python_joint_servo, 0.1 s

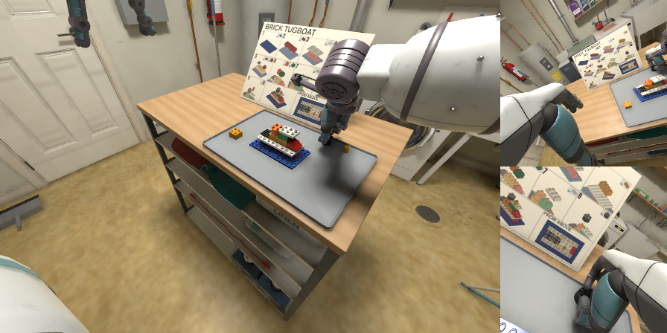R joints 138 21 -101 101 62 -85 98, 798 58 23, 0 0 -100, 96 -27 0, 5, tips 24 40 134, 26 78 135, 9 54 93. L joints 46 90 35 118 93 -96 28, 536 496 300, 0 0 -100, -100 0 0, 119, tips 21 14 152, 30 -130 154, 6 -130 154. Torso joints 269. Camera 253 39 362, 64 35 -69, 48 -88 0
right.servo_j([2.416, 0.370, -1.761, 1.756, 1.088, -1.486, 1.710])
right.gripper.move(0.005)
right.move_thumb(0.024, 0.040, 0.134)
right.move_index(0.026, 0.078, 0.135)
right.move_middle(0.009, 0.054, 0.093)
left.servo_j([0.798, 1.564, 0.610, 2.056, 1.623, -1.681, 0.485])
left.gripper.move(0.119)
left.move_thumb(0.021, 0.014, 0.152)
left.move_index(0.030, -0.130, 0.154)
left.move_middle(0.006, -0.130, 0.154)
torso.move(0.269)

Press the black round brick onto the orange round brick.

right.servo_j([2.415, 0.370, -1.761, 1.755, 1.088, -1.485, 1.709])
right.gripper.move(0.000)
right.move_thumb(0.025, 0.046, 0.130)
right.move_index(0.027, 0.070, 0.132)
right.move_middle(0.009, 0.054, 0.089)
